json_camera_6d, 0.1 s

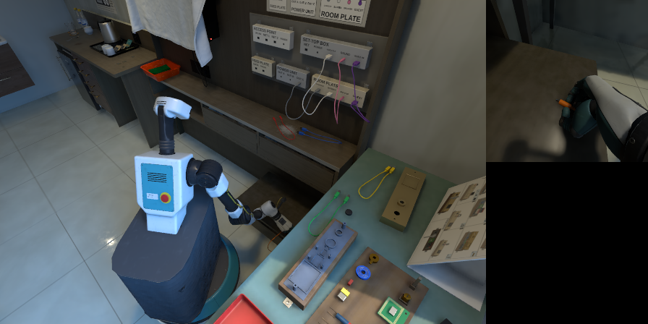R 301 415 1693, 38 47 80, 58 55 -60, 1, tips 18 34 107, 19 58 108, 7 43 75, -10 40 66, -22 39 60. Base. Camera 1643, -7 -73 -68
{"arm": {"position": [0.301, 0.415, 1.693], "rotation": [0.719, -0.691, 0.069, 0.584, 0.548, -0.599], "gripper": 0.001, "thumb": [0.018, 0.034, 0.107], "index": [0.019, 0.058, 0.108], "middle": [0.007, 0.043, 0.075], "ring": [-0.010, 0.040, 0.066], "little": [-0.022, 0.039, 0.060]}, "base": [0.000, 0.000, 0.000]}

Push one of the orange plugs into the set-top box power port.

{"arm": {"position": [0.299, 0.417, 1.695], "rotation": [0.722, -0.689, 0.069, 0.584, 0.552, -0.596], "gripper": 0.000, "thumb": [0.018, 0.036, 0.105], "index": [0.019, 0.056, 0.106], "middle": [0.007, 0.043, 0.073], "ring": [-0.010, 0.040, 0.064], "little": [-0.021, 0.039, 0.058]}, "base": [0.000, 0.000, 0.000]}
